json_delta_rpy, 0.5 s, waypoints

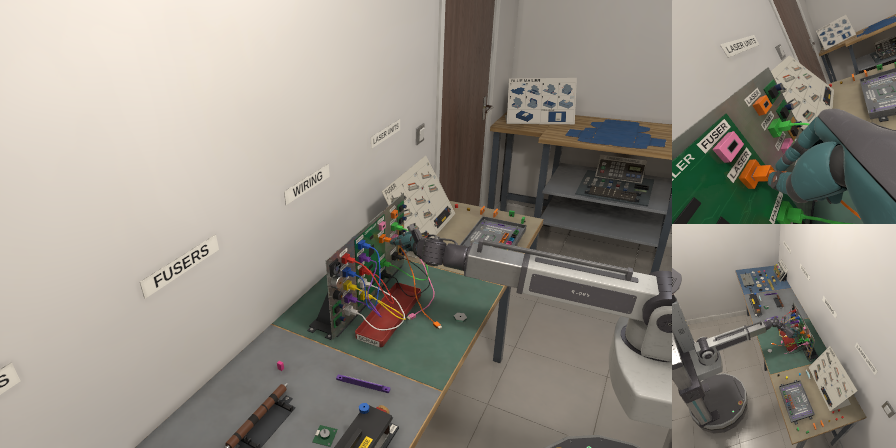R 822 -169 1068, 89 -17 -42, -19 -98 0, 0, tips 16 42 124, 16 58 122, 6 38 88, -9 32 79, -18 32 70. Base. Camera 397 1299 1964, 35 -81 -47, -93 -37 -6

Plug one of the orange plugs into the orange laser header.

{"arm": {"position": {"x": 10.3, "y": -1.5, "z": -0.2}, "rotation": {"roll": 2.9, "pitch": -0.5, "yaw": 1.5}, "thumb": {"thumb_x": -1.6, "thumb_y": 6.0, "thumb_z": -1.8}, "index": {"index_x": -0.5, "index_y": 5.2, "index_z": 0.7}, "middle": {"middle_x": 0.1, "middle_y": -1.5, "middle_z": -1.6}, "ring": {"ring_x": 0.0, "ring_y": -0.1, "ring_z": -0.6}, "little": {"little_x": 0.1, "little_y": 0.1, "little_z": 0.4}}}
